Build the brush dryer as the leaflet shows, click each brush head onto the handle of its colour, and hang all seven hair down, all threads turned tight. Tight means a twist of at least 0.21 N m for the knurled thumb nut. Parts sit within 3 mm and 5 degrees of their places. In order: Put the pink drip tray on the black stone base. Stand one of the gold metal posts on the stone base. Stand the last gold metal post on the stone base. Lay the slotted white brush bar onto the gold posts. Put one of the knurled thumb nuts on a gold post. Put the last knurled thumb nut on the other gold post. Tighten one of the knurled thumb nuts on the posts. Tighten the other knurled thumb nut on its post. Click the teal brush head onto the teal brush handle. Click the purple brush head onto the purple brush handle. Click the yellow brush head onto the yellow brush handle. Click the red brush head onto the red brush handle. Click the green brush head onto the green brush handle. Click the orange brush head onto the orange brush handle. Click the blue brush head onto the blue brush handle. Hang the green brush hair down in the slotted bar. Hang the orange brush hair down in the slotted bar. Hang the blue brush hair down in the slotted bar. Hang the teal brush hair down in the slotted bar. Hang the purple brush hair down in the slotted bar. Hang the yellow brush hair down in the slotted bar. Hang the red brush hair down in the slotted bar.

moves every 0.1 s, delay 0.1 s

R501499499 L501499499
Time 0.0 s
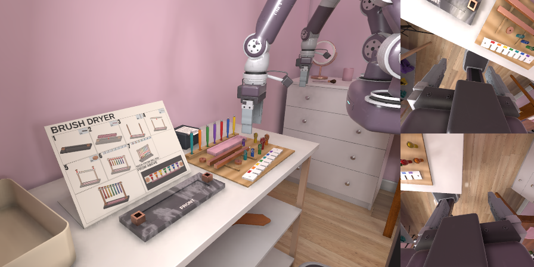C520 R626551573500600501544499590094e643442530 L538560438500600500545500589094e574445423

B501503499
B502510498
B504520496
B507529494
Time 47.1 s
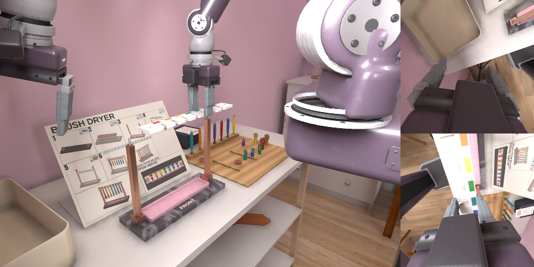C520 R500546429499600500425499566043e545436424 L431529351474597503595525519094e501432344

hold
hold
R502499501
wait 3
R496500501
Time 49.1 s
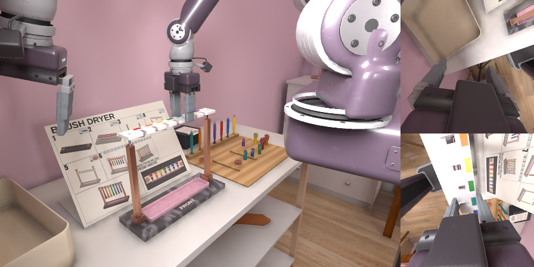C520 R486551432499600500425499566043e537445426 L431529351474597503595525519094e501432344

R501507500
R502508500
R502508501
R501508501
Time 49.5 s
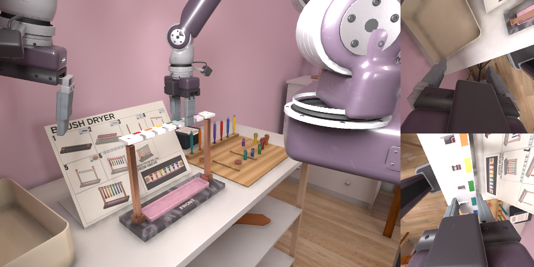C520 R486554432498600501425498567043e536447426 L431529351474597503595525519094e501432344

hold
R502501500
hold
hold
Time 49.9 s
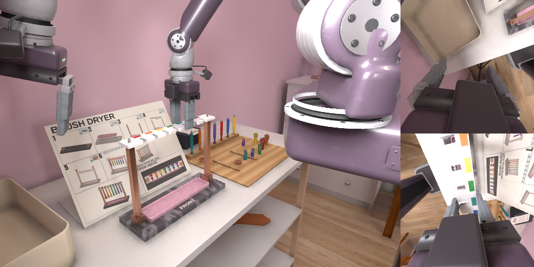C520 R486556432498600501425498567043e535448426 L431529351474597503595525519094e501432344

R501501500500500500513
hold
hold
hold
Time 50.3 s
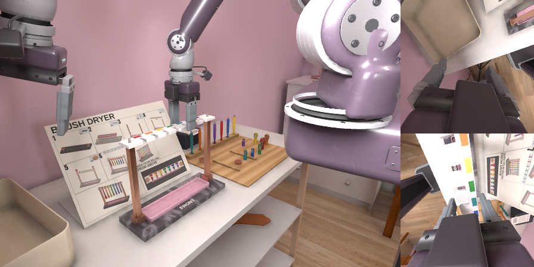C520 R486557432498600501425498566056e534449426 L431529351474597503595525519094e501432344

R502496500
R502487501
R505478503500501500500
R519475512501509502500
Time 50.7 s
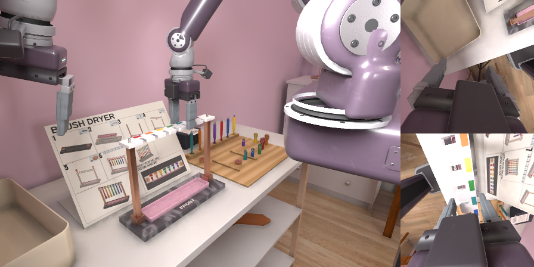C520 R486553432498600501425498567056e537445426 L431529351474597503595525519094e501432344

R534479523501518504500
R545490531501524506500
R550504535502526506500
R550516535502526506500
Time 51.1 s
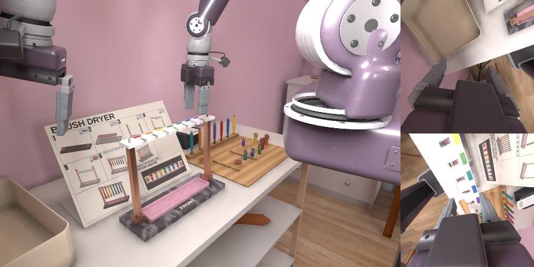C520 R498547441492600503443493582056e546436430 L431529351474597503595525519094e501432344

R546523532501525506500
R533523526500521505500
R519519520500515504500
R513517519500512504500
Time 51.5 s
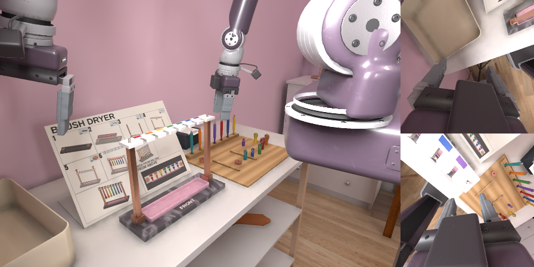C520 R516555454485599508476489596056e550435439 L431529351474597503595525519094e501432344

R511518519500512504500
R501525526499515504500 L502499500
R488534536499519506500
R480540541499520507500
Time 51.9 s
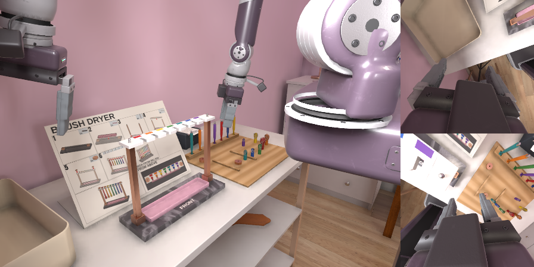C520 R519565463481598510496489599056e547442448 L431529351474597503595525519094e501432344

R477543540499519507500
R479542535499517506500
R482539530499515506500
R486535524499512505500
